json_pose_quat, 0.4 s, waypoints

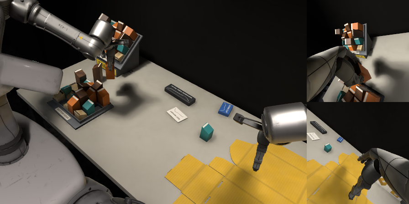R 523 -379 264, 0 0 -100, 100 0 0, 104, tips 9 -10 133, 25 112 135, 6 113 135, -11 113 131. L 651 324 191, 1 0 -100, -73 -68 0, 32, tips 14 -26 134, 26 -74 135, 7 -74 135, -11 -44 64. Base. Camera -47 -393 830, 63 43 -65, 60 -80 5
{"right": {"position": [0.523, -0.379, 0.264], "rotation": [0.002, -0.707, -0.707, 0.000], "gripper": 0.104, "thumb": [0.009, -0.010, 0.133], "index": [0.025, 0.112, 0.135], "middle": [0.006, 0.113, 0.135], "ring": [-0.011, 0.113, 0.131]}, "left": {"position": [0.651, 0.324, 0.191], "rotation": [0.001, -0.917, 0.398, -0.003], "gripper": 0.032, "thumb": [0.014, -0.026, 0.134], "index": [0.026, -0.074, 0.135], "middle": [0.007, -0.074, 0.135], "ring": [-0.011, -0.044, 0.064]}, "base": [0.000, 0.000, 0.000]}

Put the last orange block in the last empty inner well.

{"right": {"position": [0.523, -0.378, 0.264], "rotation": [0.000, -0.707, -0.707, 0.001], "middle": [0.007, 0.113, 0.135]}, "left": {"position": [0.568, 0.416, 0.207], "rotation": [-0.005, -0.723, 0.691, -0.002], "gripper": 0.017, "thumb": [0.018, -0.059, 0.122], "index": [0.023, -0.055, 0.129], "middle": [0.006, -0.056, 0.128], "ring": [-0.011, -0.045, 0.061]}}
